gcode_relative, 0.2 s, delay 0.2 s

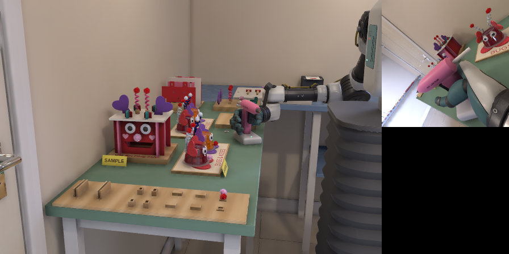R 401 -210 82, -11 99 -7, 99 11 3, 49, tips 16 6 124, 23 71 128, 3 69 128, -13 59 118, -30 62 112. Base. Camera 344 1145 434, 17 -95 -27, -98 -18 0

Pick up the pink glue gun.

G91 G1 X0.0 Y0.0 Z0.0 A0.0 B0.0 C0.0 S33.1
M100 (index) -0.8 -6.2 -1.4
M100 (middle) -0.5 -3.0 -1.3
M100 (ring) 1.4 -7.8 -7.5
M100 (little) 4.4 -7.4 -4.3
